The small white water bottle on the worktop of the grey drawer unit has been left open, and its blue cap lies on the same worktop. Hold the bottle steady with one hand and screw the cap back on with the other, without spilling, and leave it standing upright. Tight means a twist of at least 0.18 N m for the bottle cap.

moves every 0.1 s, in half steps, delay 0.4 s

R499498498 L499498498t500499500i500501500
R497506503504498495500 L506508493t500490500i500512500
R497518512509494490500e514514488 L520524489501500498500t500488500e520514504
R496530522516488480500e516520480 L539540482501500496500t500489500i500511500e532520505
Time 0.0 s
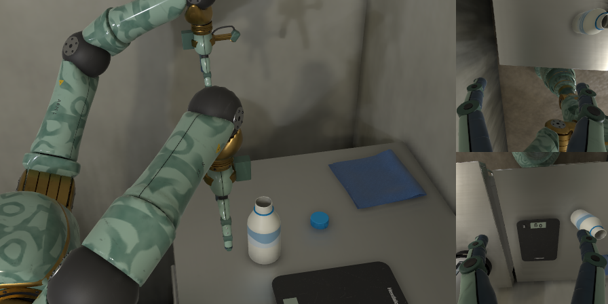C536 R492633394500600500484500599083t500451596i500549597e462605340 L482625479500600500516500401083t500550596i500451597e427612484

R497542532521482471500 L559556476502498494500t500492499i500509499e542518498
R494550542525480464500 L569564470502498494500t500494500i500504500e549514490
R492556550527478458500 L574566470502500494500t500495500i500504500e553516482
R493560552528476454500 L576566470500500494500t500501501i500508500e559518478
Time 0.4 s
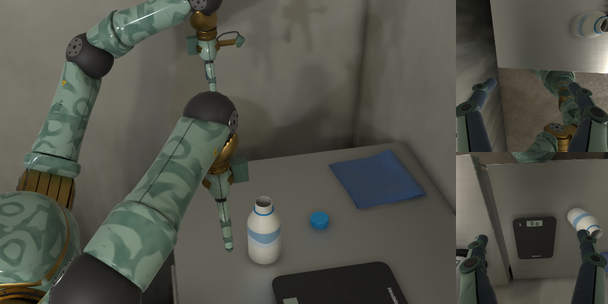C536 R492636396505600505481497598083t500450596i500549597e463606339 L485628478501600500516500401067t500540597i500461597e428613484

R495560553527476452500 L576566470500498494500t500489500i500526496e560520472
R493560550525478451500 L574568470502498494500t500499500i500501500e562530473
R493562550523480451500 L571572471502500492500t500492499i500507499e564540475
R495566546519482451500e528508546 L569574472500500492500t500504499i500488501e562544475
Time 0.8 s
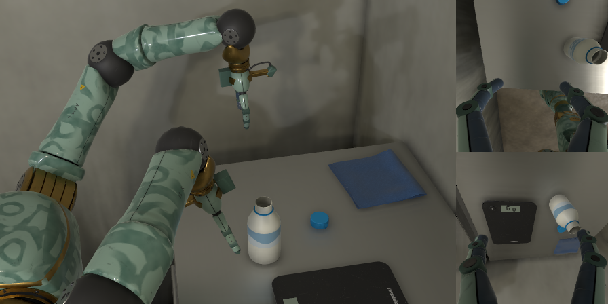C536 R491649408534590528461486591083t500450596i500549597e464609334 L503644472505600501516500401053t500533597i500469597e440617482

R493570544519484451500 L566578474500498494500e559546470
R495564538517486455500 L559580476502498494500e553544468
R495556532516488461500 L551580477t500502500e548544466
R495544524513492470500 L539566482501500496500i500498500
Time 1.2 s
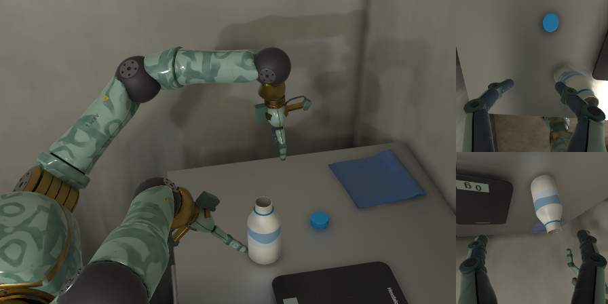C536 R491660417554570546445488583083t500450596i500549597e464608337 L517657466509600502517500401038t500527597i500478596e450622478

R495532515508496479500 L524548488501500496500
R496516507504498487500 L511528493
R497506503
R498500499
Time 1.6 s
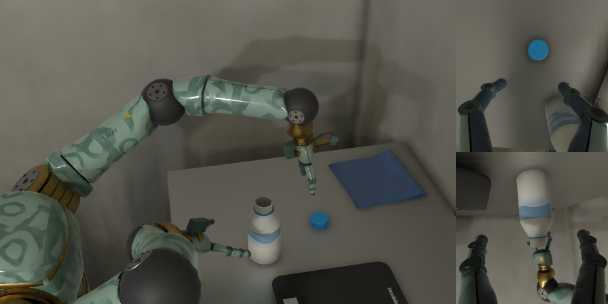C536 R490674425567546558435497576083t500450596i500549597e476617349 L530675462512599502518500402050t500531596i500470597e461631472

hold
L498498499
hold
hold
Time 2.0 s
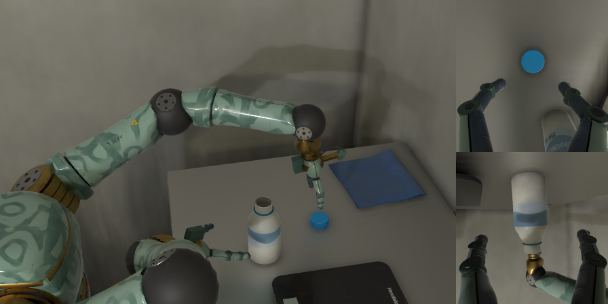C536 R490677427569539560434500575083t500450596i500549597e480622355 L533680461513599503518500402051t500531596i500470597e464635470

R497496497
hold
hold
R498500499 L496500499
R505506506 L499508498
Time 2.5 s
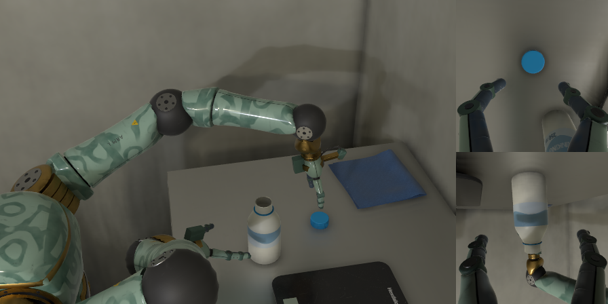C536 R490677427569539560434500575083t500450596i500549597e480622354 L533680461513599503518500402051t500531596i500470597e464636469

R515514513 L501518498
R527522523 L502530499499500498500
R535526529e514526523 L502540499
R542520535e512524524 L504544499
R543514538e510522524 L504544499
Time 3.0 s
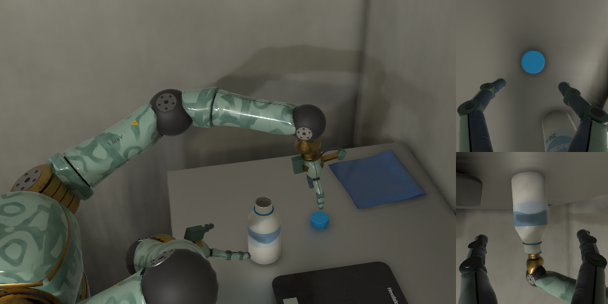C536 R490677427569539560434500575083t500450596i500549597e480623355 L533681461513599503518500402051t500531596i500470597e464636470

R538508532502500501500e506518521 L502538499
R530504526e504512516 L501528498
R522500519 L499520498
R515498513 L498514499
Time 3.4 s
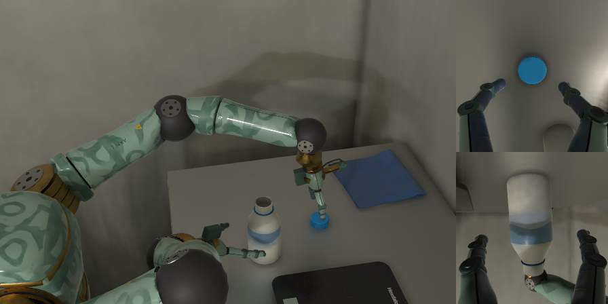C536 R499683435569539560434500575083t500450596i500549597e483629361 L535690461514599502518499402051t500531596i500470597e466641470

L498506499
R500498500
hold
Rt500504500i500494500 Lt500494500i500506500
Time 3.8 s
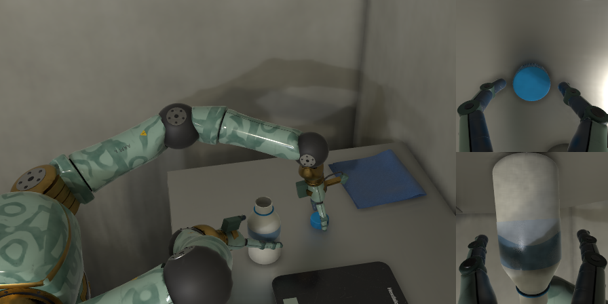C536 R505684440569539561434500575083t500450596i500549597e483630363 L535696461514599502518499402051t500531596i500470597e467644470

Rt500512500i500488500 Lt500496500i500505500
Rt500512500i500489500 Lt500487499i500519497
Rt500510499i500490499 Lt500495500i500505500
Rt500507500i500489500 Lt500496500i500503500
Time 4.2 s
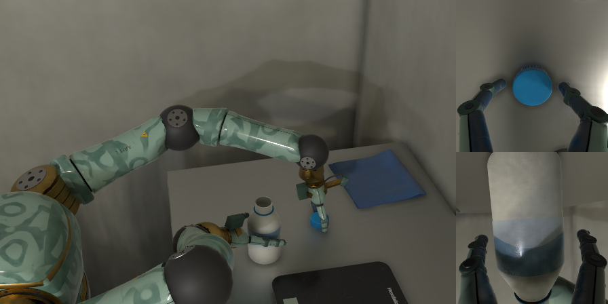C536 R506684441569539561434500575083t500451596i500549597e483630364 L536697461514599502518499402051t500531596i500470597e467644469

Rt500504500i500493500 Lt500493499i500509498
Rt500502501i500489500 Lt500486497i500521493
Rt500515500i500472495 Lt500481494i500528488
Rt500528497i500458486 Lt500484495i500524490
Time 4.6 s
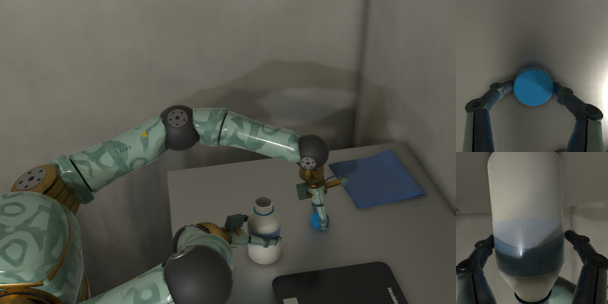C536 R506684441569539561434500575059t500464596i500534597e483630364 L536697461514599502518499402034t500523596i500478597e467644469

Rt500530496 Li500521492
Rt500533492i500458481 Lt500488497i500517495
Rt500534490 Lt500490497i500514496
Ri500457480 Lt500492498i500512497
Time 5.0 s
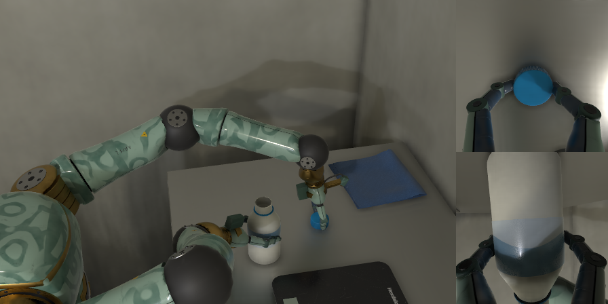C536 R506684441569539561434500575055t500464597i500530597e483630364 L536697461514599502518499402030t500522596i500481596e467644469

Rt500531492 Lt500493498i500511497
hold
Lt500492498
Lt500490498i500513496
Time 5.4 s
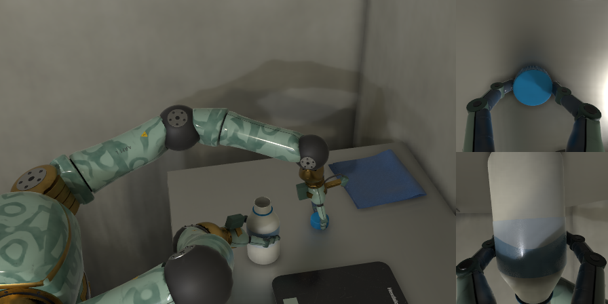C536 R506684441569539561434500575054t500467596i500531597e483630364 L536697461514599502518499402031t500522596i500480597e467644469

L495498496i500514496
L493496496t500489498i500515496
Lt500490498i500514496
hold
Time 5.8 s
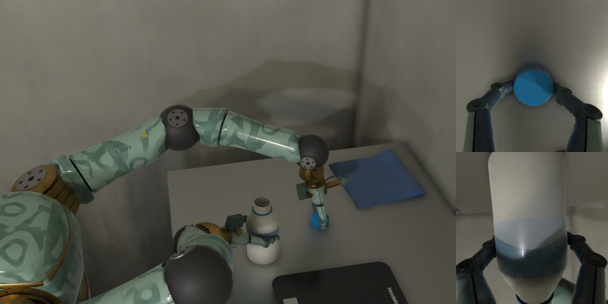C536 R506684441569539561434499575054t500467596i500532597e483630364 L536697461514599502518499402031t500522596i500480597e467644469

Lt500491498i500513497
Lt500492498i500512497
L496488499500498500500i500511497
L497470497
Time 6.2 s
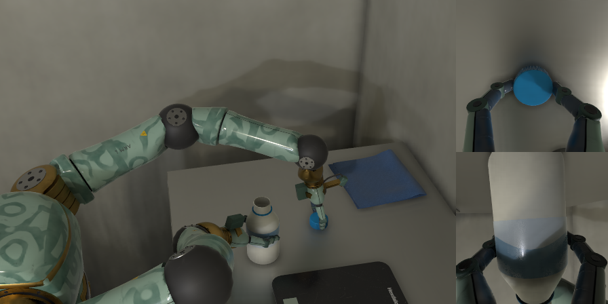C536 R506684441569539561434499575054t500467596i500532597e483630364 L535697461514599502518500402031t500522596i500480597e467644470

L495444496500496500500
L491418495500494500500e498464487
L488402492500494500500i500512497e492454483
L481396486500494500500
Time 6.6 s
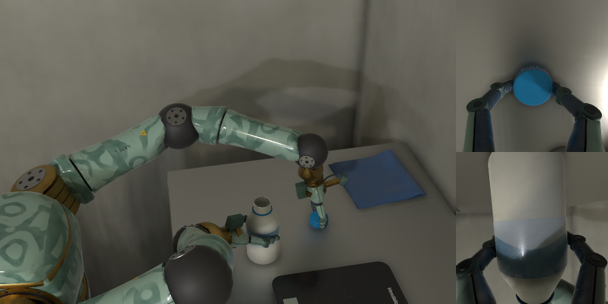C536 R506684441569539561434499575054t500467596i500532597e483630364 L535694461514599502519499402031t500522596i500480597e467643470

L471398479500492500500
L458404473502490501500
L446416463500488500500
L431436452500488500500e460450509
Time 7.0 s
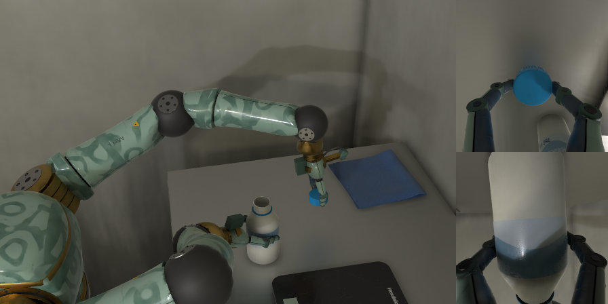C536 R506684441569539561434499575054t500467596i500532597e483630364 L534678460514599503523499403031t500522596i500480597e465636468

L422456448500488500500e454454514
L418476444500488500500e458464515
L427490449500492500500
L446496463500494500500
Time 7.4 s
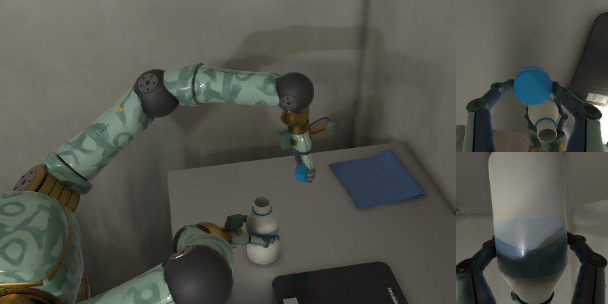C536 R506684441569539561434499575054t500467596i500532597e483630364 L523657452514599504531499405031t500522596i500480597e456622470

L467498478
L484500489
hold
hold
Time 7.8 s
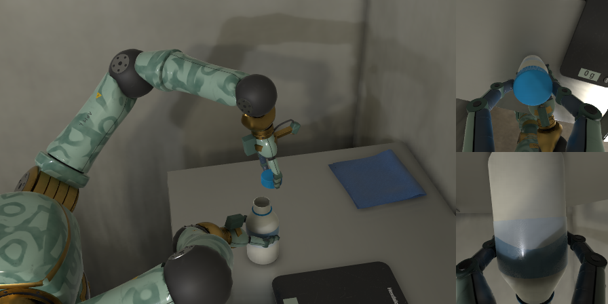C536 R506684441569539561434499575054t500467596i500532597e483630364 L508654442514599505537500407031t500522596i500480597e448616473

hold
hold
hold
hold
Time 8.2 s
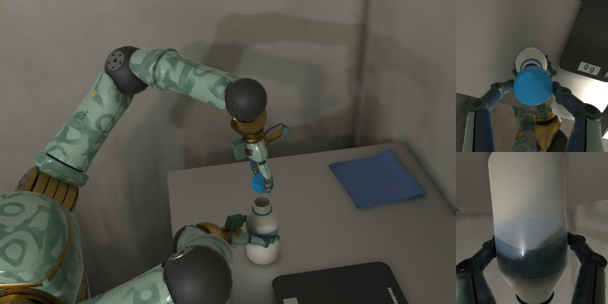C536 R506684441569539561434499575054t500467596i500532597e483630364 L506655441514599505538499407031t500522596i500480597e447615473

hold
L499512498
L497526497
L496534499
L496536499
L498530499
L498522499
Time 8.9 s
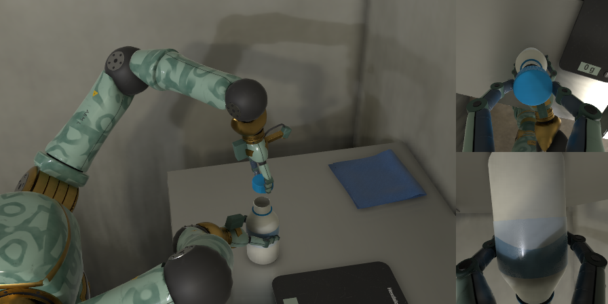C536 R506684441569539561434499575054t500467596i500532597e483630364 L507656441514599505538499407031t500522596i500480597e448616474

L497518497
L497516497500502500500
L498508499500516500500
L498502499500534500500e503506505
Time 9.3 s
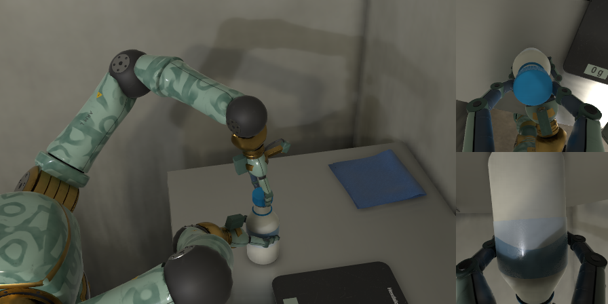C536 R506684441569539561434499575054t500467596i500532597e483630364 L506663441514599505538499407031t500522596i500480597e449618475

L498500499500556500500
L500500500499574502500i500513497
L500500500501588504500
L501500498502598507500e513522504
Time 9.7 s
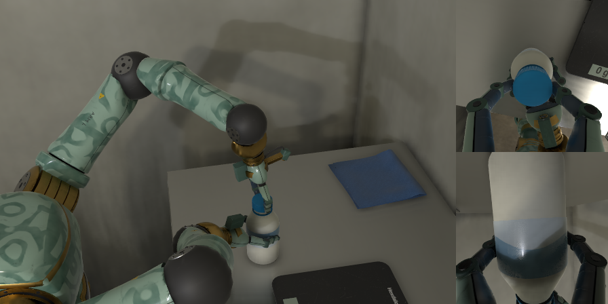C536 R506684441569539561434499575054t500467596i500532597e483630364 L506666441514599504530499405031t500522596i500480597e449620476

L501500498504602507500t500491498i500513496
L501500498506604508500
L499500498507602506500
L499500496508602507500e520512487
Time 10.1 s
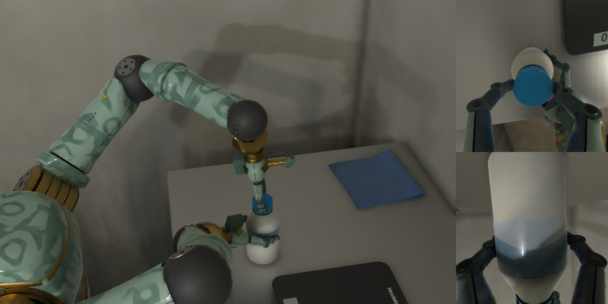C536 R506684441569539561434499575054t500467596i500531597e483630364 L506666441513599497483500401031t500522596i500480597e449623479

L499500496509604505500t500489498i500514496
L499500496508604502500t500486497i500519494
L499500498504604499500t500476491i500531484e512512495
L499500498502604499500t500467482i500539471
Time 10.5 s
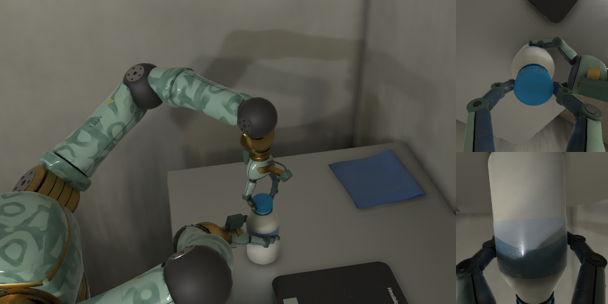C536 R506684441569539561434499575054t500467596i500531597e483630364 L507666441503600495415500447031t500523596i500481596e454628478

L497500497502602501500i500539471
L497500497500602500500e506512500
L497500497500604500500
L498500499500604500500
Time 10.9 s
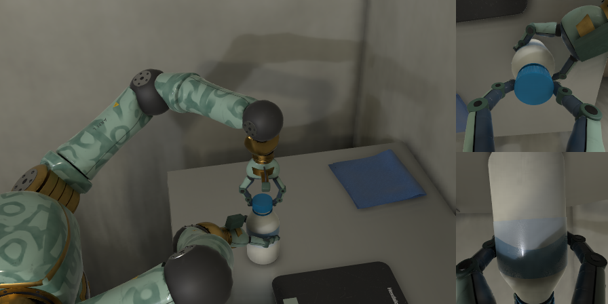C536 R506684441569539561434499575054t500467596i500532597e483630364 L507667441500600500402500521030t500522596i500482596e456630478

L498500499500604500500
L497500497500604500500e506510500
L497498497500604500500
L496500499500604500500
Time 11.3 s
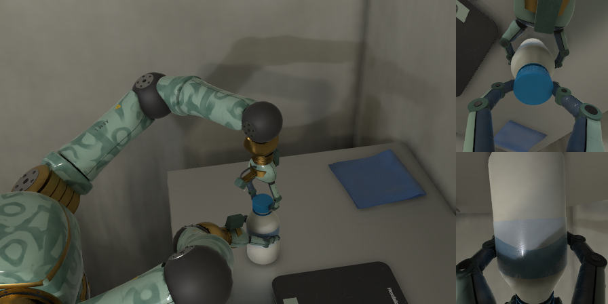C536 R506684441569539561434499575054t500467596i500531597e483630364 L506667440500600500443499582029t500521596i500481596e457633478

L498500499500602500500e504510499
L499500498500602500500
L499498498501602498500
L498498499501600498500
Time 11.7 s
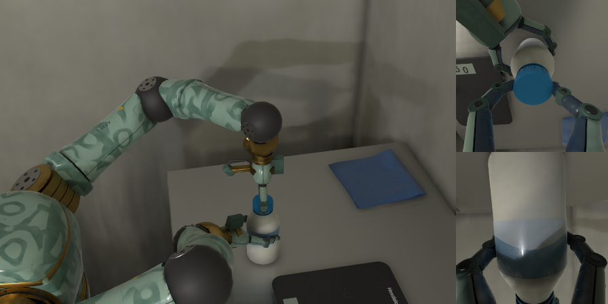C536 R506684441569539561434499575054t500467596i500531597e483630364 L506667440500600500506500600029t500521596i500481596e457634479

L498500499500590500500e504508499
L499500498500576500500
L497498497500556500500
L497498497500538500500
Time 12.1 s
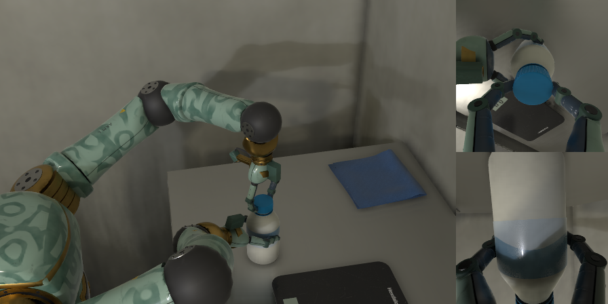C536 R506684441569539561434499575054t500467596i500531597e483630364 L506667441500600500573500568029t500521596i500481596e458637479

L498498499501522498500
hold
hold
hold
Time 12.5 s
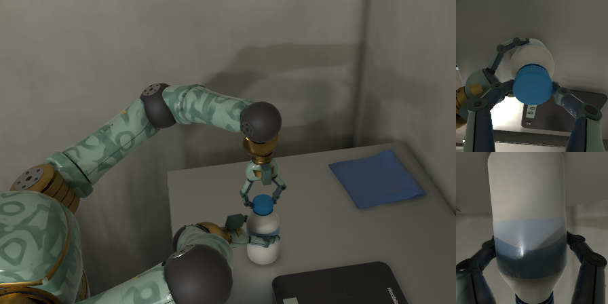C536 R506684441570539560435499576053t500467596i500531597e483630364 L506667441500600500598500517029t500521595i500481596e458638480

Rt500516499i500474495 Lt500483494i500525489
Rt500499500i500500501 Lt500501500i500501500
Rt500498500i500502500 Lt500502500i500498500
Rt500496500i500503500 L499500498t500504500i500497500
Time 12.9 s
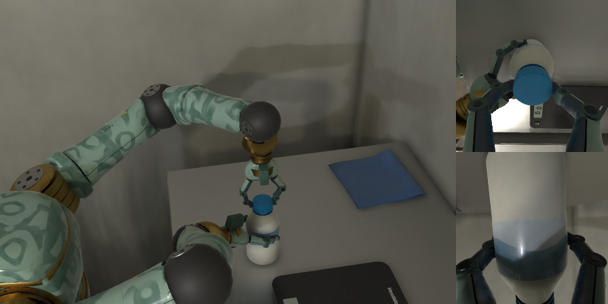C536 R506684441570539560435499576053t500467596i500531597e483630364 L506667441500600500599500512029t500521595i500481596e458638480

Rt500491500i500510500 Lt500510500i500489500
Rt500489500i500512500 Lt500511500i500487500
Rt500493500i500508499 Lt500507500i500491500
hold
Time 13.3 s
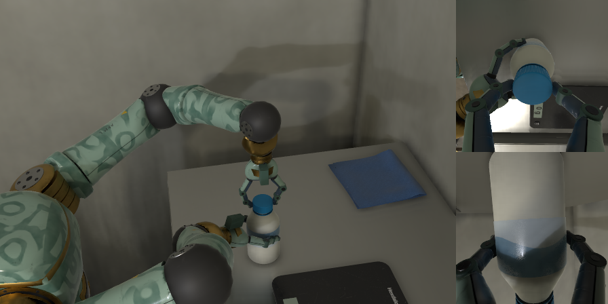C536 R506684441569539560435499576058t500464596i500534597e483630364 L506667441501600500599499511034t500523596i500478596e458639480

Rt500501500
Lt500500501i500500501
R493498494t500496500i500505500 L497492497t500504501i500497501
R484498485 L497480497i500497500
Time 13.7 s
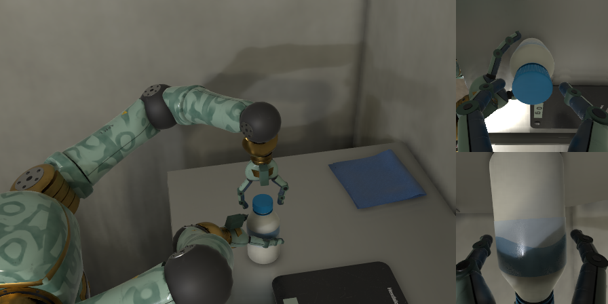C536 R506684441569539561434500575079t500454596i500544597e483630364 L506667441501600500599499511055t500533596i500467596e458639480

R470496474i500504500 L497466497
R456492464 L494454498e500476487
R448488457 L488444499i500499500e491460487
R447484453 L482440497e488454486
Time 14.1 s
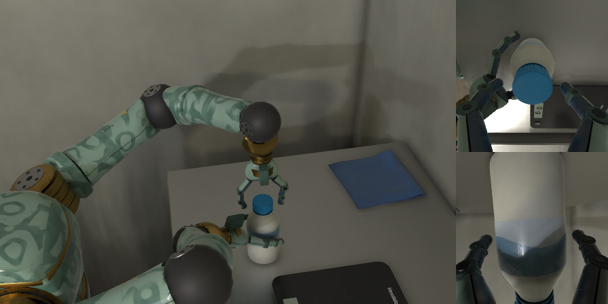C536 R506684441569539561434500575080t500454596i500545597e483630364 L506667441501600500599499511057t500534596i500466597e458638480

R449478456 L478442498e484456489
R451476460 L473450498e481462492
R460478467 L473462498e480468496
R471482477 L478476498e486478498
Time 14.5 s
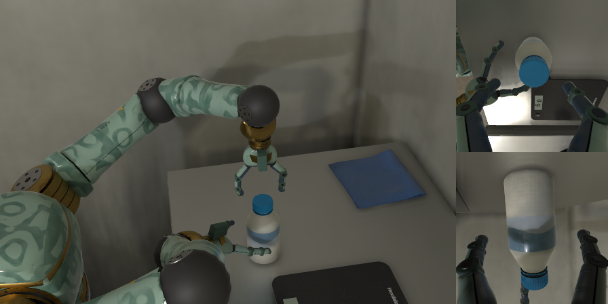C536 R498682434569539561434500575083t500451596i500549597e483628359 L505658441501600500599499511062t500537597i500464597e457633478

R483488487 L484486497e492488500
hold
L496498499
hold
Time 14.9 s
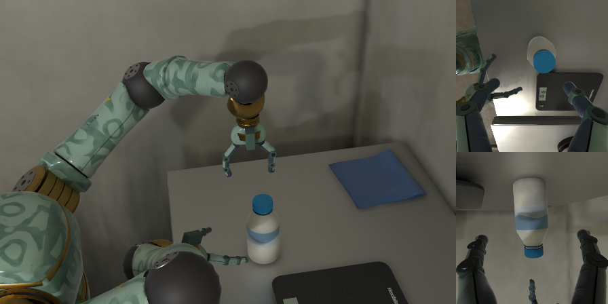C536 R487678425569539561434500575083t500451596i500549597e480622354 L500647440501600500599499511062t500537597i500464597e452623477

R499498498
hold
hold
hold
hold
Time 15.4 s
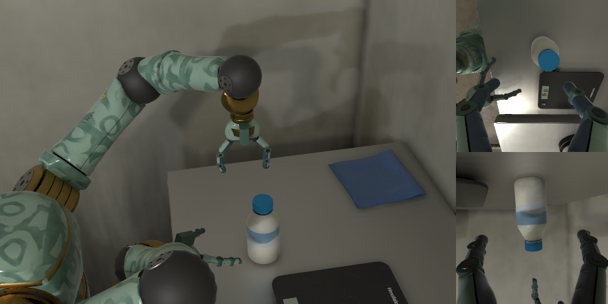C536 R486677424569539561434500575083t500451596i500549597e479622353 L499646440501600500599499511062t500537597i500464597e451623477

hold
hold
hold
hold
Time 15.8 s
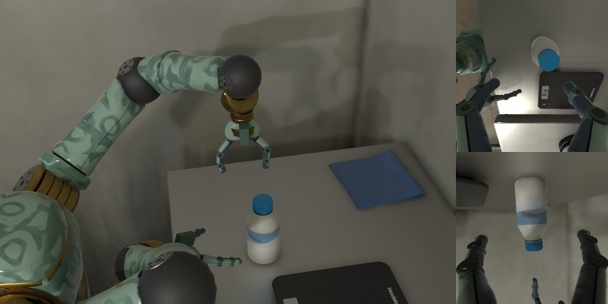C536 R486677424569539561434500575083t500451596i500549597e479622353 L499646440501600500599499511062t500537597i500464597e451623477

hold
hold
hold
hold
